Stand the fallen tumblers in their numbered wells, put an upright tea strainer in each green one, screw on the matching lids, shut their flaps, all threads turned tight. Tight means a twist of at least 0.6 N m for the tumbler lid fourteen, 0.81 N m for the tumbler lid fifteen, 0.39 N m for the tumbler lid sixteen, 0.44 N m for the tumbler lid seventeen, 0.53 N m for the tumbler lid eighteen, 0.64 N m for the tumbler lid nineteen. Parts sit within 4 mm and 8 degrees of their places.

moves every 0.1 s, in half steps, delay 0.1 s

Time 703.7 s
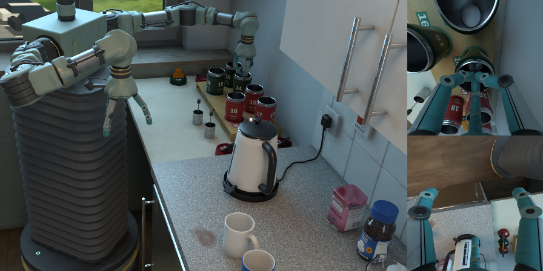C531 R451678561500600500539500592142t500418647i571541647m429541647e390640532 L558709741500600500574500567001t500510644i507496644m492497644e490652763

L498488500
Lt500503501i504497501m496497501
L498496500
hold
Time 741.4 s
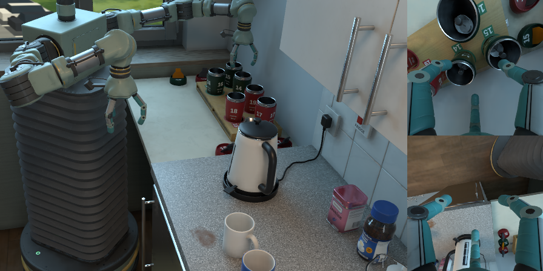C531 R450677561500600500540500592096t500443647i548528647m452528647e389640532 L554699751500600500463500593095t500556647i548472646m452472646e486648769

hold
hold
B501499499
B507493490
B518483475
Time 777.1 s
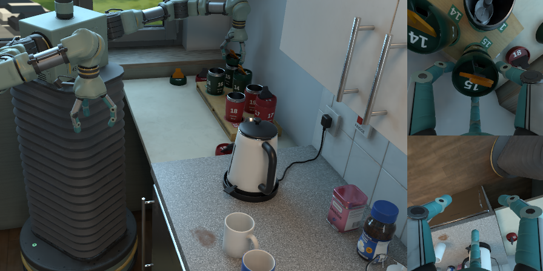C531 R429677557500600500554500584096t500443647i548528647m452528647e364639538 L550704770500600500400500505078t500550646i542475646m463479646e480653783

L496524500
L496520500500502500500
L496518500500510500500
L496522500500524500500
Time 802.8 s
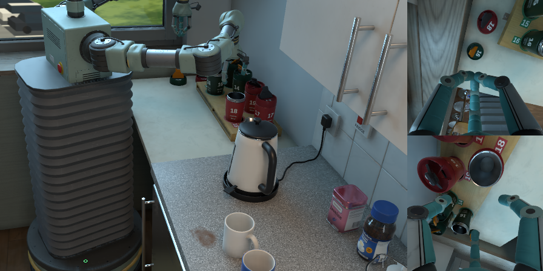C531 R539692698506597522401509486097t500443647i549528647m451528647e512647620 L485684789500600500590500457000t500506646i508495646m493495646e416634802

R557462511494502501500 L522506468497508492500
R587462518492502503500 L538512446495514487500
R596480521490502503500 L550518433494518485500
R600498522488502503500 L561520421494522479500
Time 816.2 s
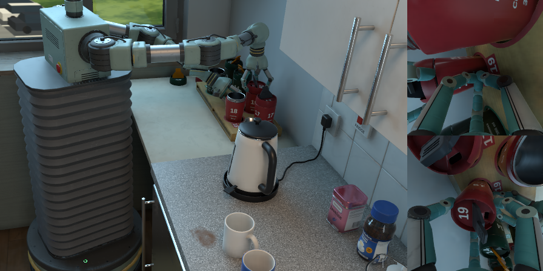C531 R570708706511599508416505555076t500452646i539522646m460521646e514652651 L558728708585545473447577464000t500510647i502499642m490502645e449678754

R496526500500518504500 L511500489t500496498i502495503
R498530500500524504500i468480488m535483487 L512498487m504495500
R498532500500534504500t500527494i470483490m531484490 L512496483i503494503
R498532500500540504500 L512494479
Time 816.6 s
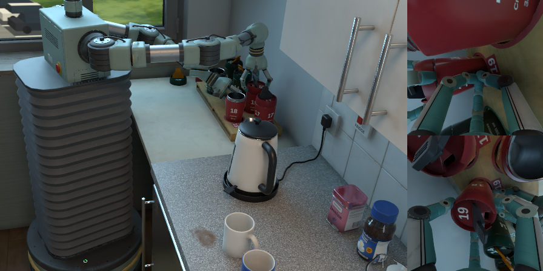C531 R570708707513599506424506565076t500452646i540522646m461521646e514653652 L558728708585546473447577464000t500511646i501499641m489503644e450678752

R498534500500544504500 L515496478m505495501
R498534500499546506500 L515496478t500496498m505494501
R498534500501546506500 L514498480t500495498
R498534500501546506500 L514500480m505493501
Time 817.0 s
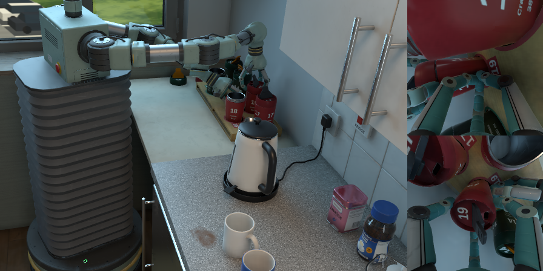C531 R569708707514599502445506583076t500451646i539522646m460520646e514653654 L559728707585546474447577464000t500511646i499499640m488504644e450678751

R498534500502546504500t500525495i473486492m528487491 L515500478i506494505
R500536500502546504500t500522497i477488495m525489494
R500536500504546504500t500518498i483491497m520492496 L515502478
R500536498504546504500t500513499i489494499m514496498 L515502476
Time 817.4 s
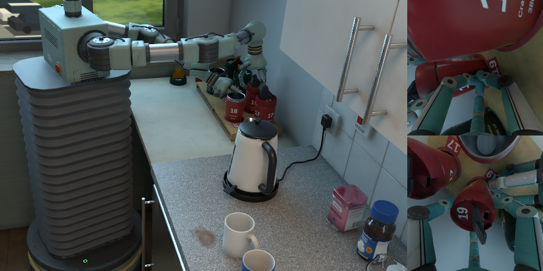C531 R569708707515599498470506595077t500450646i539522646m460520646e513653657 L559728707585546474447577464001t500511647i498500639m487505644e450678750

R500534498504546504500t500508500i495498500m508499500
R500534498504546504500t500508500i496499500m507499500 Lt500494497
R500534498504546504500 L515502476
R500534498504546504500
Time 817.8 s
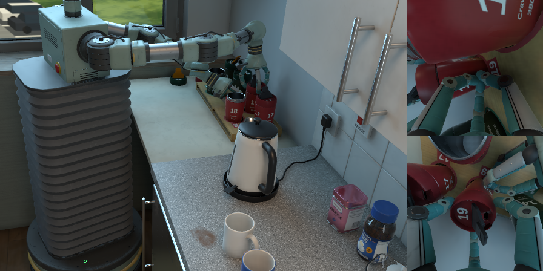C531 R569709707514599495497505600081t500449646i540522646m457522646e513654660 L559728707585546474448577464001t500511646i498500639m487505643e450678750

R500530498504546504500t500510500i494497500m511496500 L515502474
R500520498504546504500t500511500i493496500m512493499 L513502475
R498524498502546502500t500512499i492497499m513491498 Lt500494498
R498528498502546502500t500513499i491498499m515490498 L511502475
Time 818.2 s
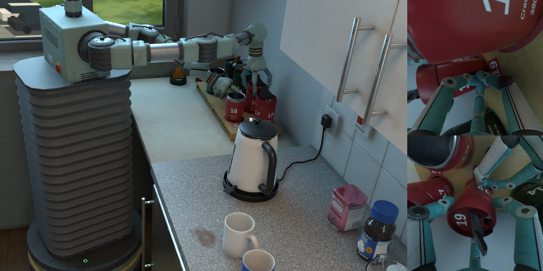C531 R570712707512599493525504597080t500450646i539520646m457525646e512655663 L559727706585546475448577464002t500511646i498499639m487505643e450678750

R500528496502546502500t500513499i489498499m517488498
R500528496502546504500t500514499i488496499m518490498 Lt500494497
R500526496502546504500t500514498i487495498m520489497
R498528496502546504500t500515498i485496498m520488497 L511504473t500494497
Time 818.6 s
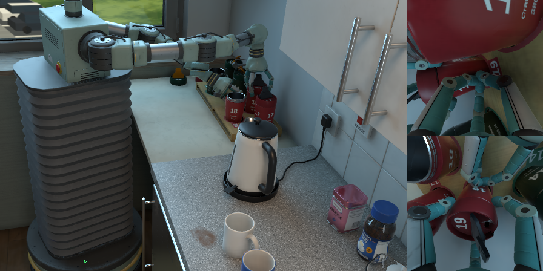C531 R570713707510599491550504587079t500452646i540517646m456527646e511656668 L559727707585546475448577464001t500510646i498499640m487504643e450677750

R498528496502536504500t500515498i483496498m522485497
R496526496502524504500t500516498i483496497m522483497
R497528494500514504500t500516498i482496497m523482496
R499524494500512502500t500518497i482495496
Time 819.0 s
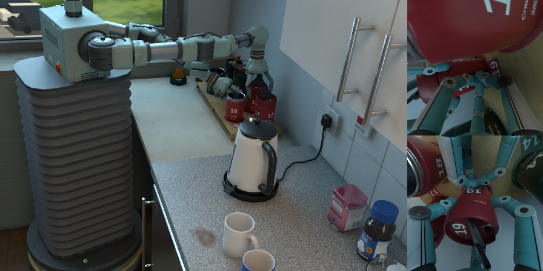C531 R570715707507599490563503578077t500453646i538517645m458528646e510657671 L559727706585546475448577464001t500510646i498499640m487504643e450678750

R499528494500512502500i481495496m523480494
R499528492500512502500t500519496i480494496m525481494
R501528492500510502500t500520496i479494496m526481494
Rt500521496i478494495m527480493
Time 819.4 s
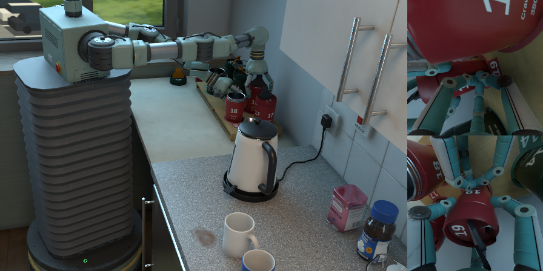C531 R570716707507599490566503575076t500453646i538516644m459529646e509658672 L559727706585546475448577464001t500510646i498498640m487504643e450678750

Rt500521496i476493495m528478493
Rt500522495i475492494m528478492 Lt500494498
Rt500523495i474492494m529477492
Rt500524495i473491493m530476491
Rt500525494i472491492m531476490 Lt500494497
Rt500526494i471490492m532475490
R499522494t500516497i482493496m520484496 L511504475i508495505m503498502
R498516496t500503500i497499500m504497500 L503502478t500499498i511493506m500496503
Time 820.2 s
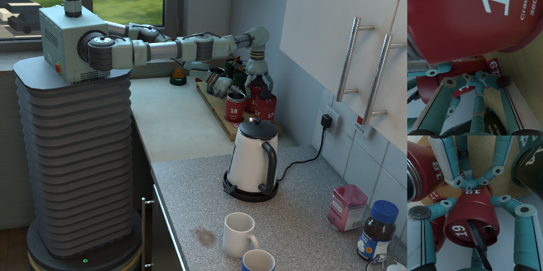C531 R570716707507599490566503575076t500454646i539515644m460529645e509658673 L559727706585546475448577464001t500509647i498498639m487504643e450678750

R498510496t500499500i501501500m499500500 L489498487t500498499i511493507m495487504
R498502498t500498500i501502500m498501500 L470490499t500498499i511493507
R496490498t500497500i503502500m497501500 L454486513t500499500i510494506m498489503
R492484497t500494500i507505501m494501500 L443480524t500499500i504498503m498494501e471514575
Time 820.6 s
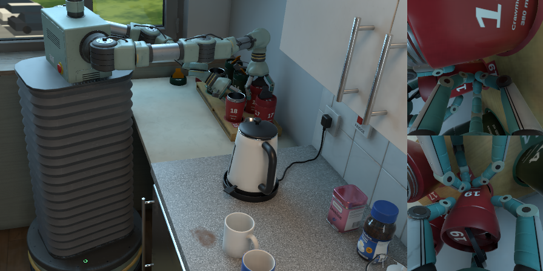C531 R571717707505599489568504574081t500451646i542517644m458531645e509657672 L556727706585546473447577465009t500508646i508492646m483492647e448678758

R489486495t500492501i511511502m492501501 L447484526t500498500i501501501e467534561
R488490497i509512502m495499501 L469502521i499502500m500499500e477538528
R493494493i503507501m497498501 L496514514t500498500i498503500m500499500e494526495
R497494494t500499500 L510520503i498503500e504514480
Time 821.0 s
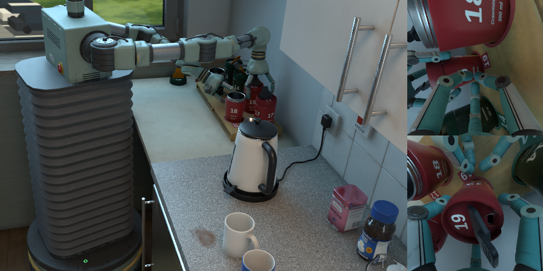C531 R571715707506599489568504573099t500443647i551528647m451530646e509657671 L550727710585546473447577464008t500506646i508493647m483490647e444683765

R495490493m499498500 L510514499t500499501i497503500e506508481
R492478497i499500500m500499500 Li496503500e503504488
R488462497 Lt500496498i494504496m507504497
R486440498 L494496501t500498500i498502499m502501500
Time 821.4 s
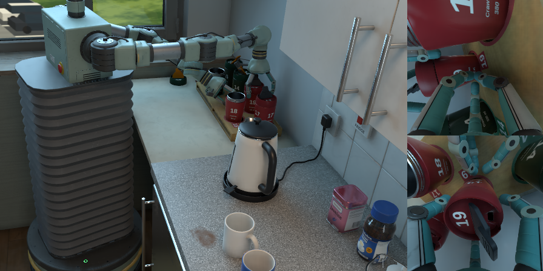C531 R571713706506599489568504573098t500443647i550528647m451529647e509655671 L552729710585546473447577465006t500506647i506495647m484491647e444684764

R486422498 Li498502499m504502500
R486412496 Lt500499500m502501501
R485414494500496500500 Li497503499m504502500
R479420494500486502500 Lm504503500
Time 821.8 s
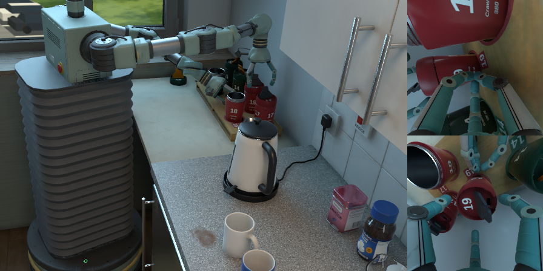C531 R570699706506599490567504574098t500443647i550528647m451529647e509646671 L552729710585546473447577464003t500506647i506494648m488493647e444684764

R471430491502470504500 Lm504503500
R463440488501446506500 Lm504503500
R459450485503424506500 Lm505503500
R457456485503406508500 Lm505503500
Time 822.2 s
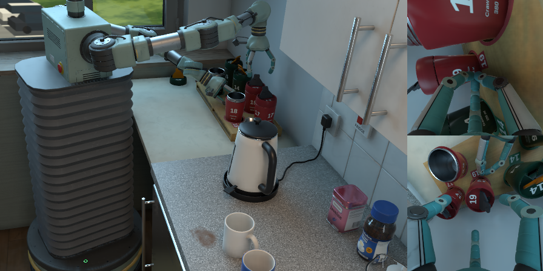C531 R566688705506600492543505590098t500443647i550528647m451529647e511639661 L552729710585546473447577464000t500506647i506494648m491495647e444684764

R457456485505396509500 Lt500495497i494505496m506503497
R457458485505390509500
R463464486506390505500 Li493505496
R477484487506390503500
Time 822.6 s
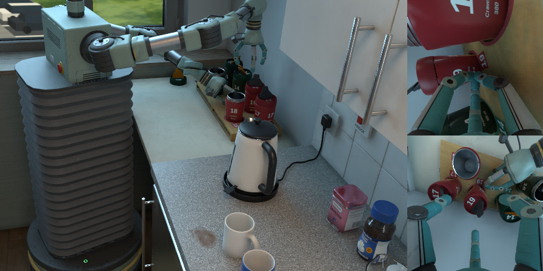C531 R559681702504600499478502598098t500443647i550528647m451529647e512634649 L552729710585546473447577464000t500506647i506495647m492496647e444684764

R495504489506388501500
R514522498506388501500 Li494504497
R526532503506388499500
R533538510507388495500
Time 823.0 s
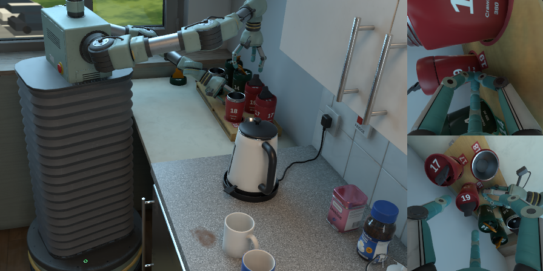C531 R561683701503600505421499561098t500443647i550528647m451529647e512636646 L552729710585546473447577464000t500506647i506495648m492496647e444684764

R533538510507392493500 Lt500496498
R529532507507402493500
R522526505505418493500
R514518504505440493500
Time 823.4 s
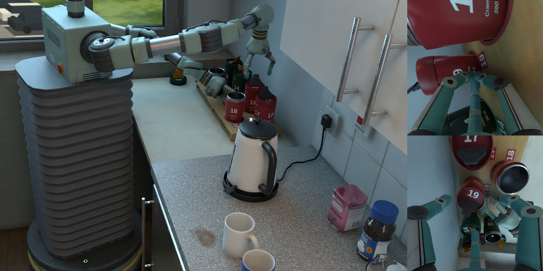C531 R567690703501599510400501504098t500443647i550528647m451529647e513639650 L552729710585546473447577464000t500506647i506495648m492496647e444684764

R506510503503462494500
Li495504497
hold
R496498500 Li495503496
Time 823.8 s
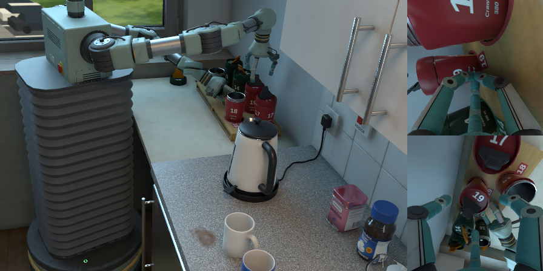C531 R568692703502599512401503487098t500443647i550528647m451529647e513640651 L552729710585546473447577464000t500506647i506495648m492496647e444684764

hold
Li495503497
Lt500497497
hold
Lt500497498
R492496501
hold
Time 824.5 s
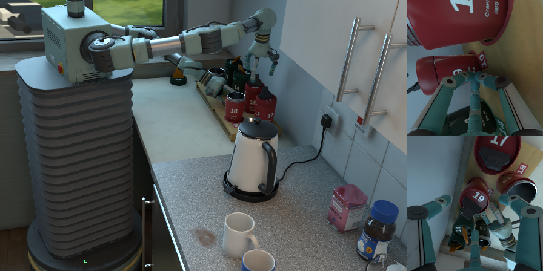C531 R569692703502599512401503487098t500443647i550528647m451529647e513640651 L552729710585546473447577464000t500507646i506495647m492496647e444684764

R492496499
hold
hold
R494496499
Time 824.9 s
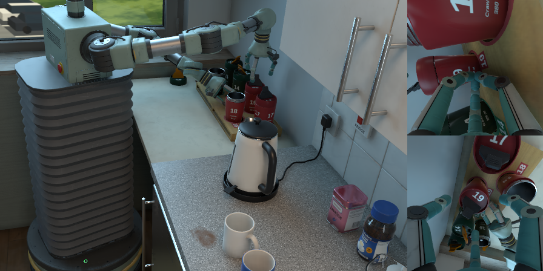C531 R568692703502599512401503487098t500443647i550528647m451529647e513640651 L552729710585546473447577464000t500507646i506495647m492496647e444684764

hold
R494502501
R496512504
R495528506
R497540508
